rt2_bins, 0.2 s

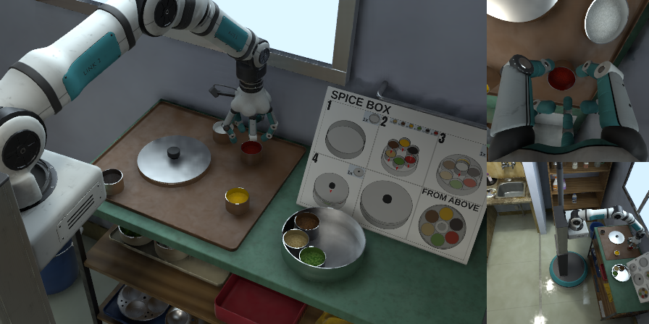R 711 -152 78, 0 0 -100, 72 -70 0, 56, tips 0 -47 147, 33 -10 147, 16 22 108, -20 28 146, -26 -8 108. Base. Camera -487 -673 1101, 69 31 -65, 41 -91 0

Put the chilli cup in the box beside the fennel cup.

0 128 127 127 128 128 128 163 128 128 128 128 128 128 128 128 128 128 128 128 128 128 128 128 128 128
